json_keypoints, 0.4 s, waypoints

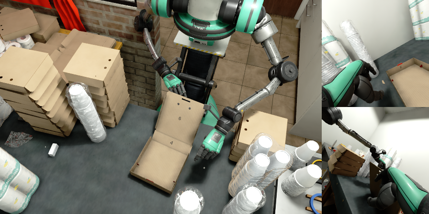R 341 14 147, 38 57 -73, 51 53 68, 33, tips 15 14 125, 15 79 126, 6 44 74, -10 40 66, -21 39 59. L 619 181 171, 35 -30 -89, -92 7 -39, 33, tips 15 -13 124, 15 -79 125, 6 -44 74, -10 -40 66, -22 -39 60. Base. Camera 1076 207 1192, -51 -22 -83, -37 93 -2
{"right": {"points": [295.5, -53.7, 234.3, 327.4, 0.5, 128.8, 354.3, 28.4, 164.4], "thumb": [14.6, 13.8, 124.6], "index": [15.1, 79.1, 125.8], "middle": [6.3, 43.7, 74.1], "ring": [-9.9, 40.2, 65.9], "little": [-21.4, 39.5, 59.3]}, "left": {"points": [576.4, 216.6, 277.5, 594.4, 182.6, 160.8, 643.0, 178.8, 181.4], "thumb": [15.3, -13.5, 124.4], "index": [15.4, -79.1, 125.2], "middle": [6.2, -43.7, 74.4], "ring": [-9.7, -40.2, 66.1], "little": [-21.5, -38.9, 59.8]}, "base": [0.0, 0.0, 0.000]}

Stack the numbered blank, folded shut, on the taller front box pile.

{"right": {"points": [420.8, -44.8, 318.8, 451.0, 7.9, 211.9, 484.5, 30.9, 245.9], "thumb": [14.7, 13.5, 124.6], "index": [15.1, 79.3, 125.8], "middle": [6.3, 43.4, 74.6], "ring": [-9.9, 40.2, 65.7], "little": [-21.1, 39.5, 59.3]}, "left": {"points": [576.1, 216.9, 277.3, 593.9, 182.8, 160.6, 642.9, 179.0, 181.3], "thumb": [15.3, -13.4, 124.3], "index": [15.4, -79.3, 125.2], "middle": [6.3, -43.7, 74.0], "ring": [-9.8, -39.6, 66.2], "little": [-21.0, -38.9, 60.0]}, "base": [1.9, 0.0, 0.000]}
